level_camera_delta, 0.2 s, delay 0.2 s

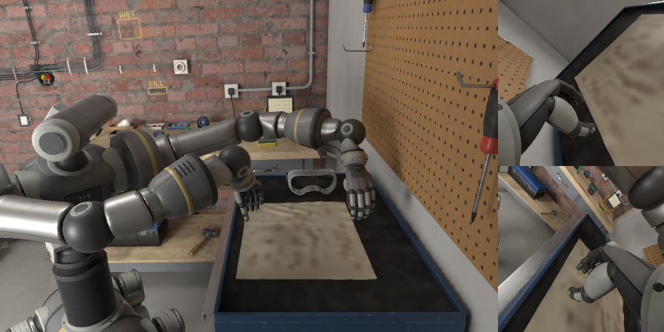R -27 446 829, 12 99 -1, 11 0 99, 35, tips 13 17 104, 18 64 105, 4 66 105, -10 66 102, -23 68 92. L 240 445 812, 2 100 0, 3 0 100, 40, tips 13 -13 105, 18 -66 105, 3 -66 105, -11 -67 102, -23 -68 92. Camera 508, -2 36 93, 100 5 0

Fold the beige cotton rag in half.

R499531502502498505504t500497500i500502500m500499500r500500500l500501501 L500531502499504502501t500500500i500500500m500500500r500500500l500499500
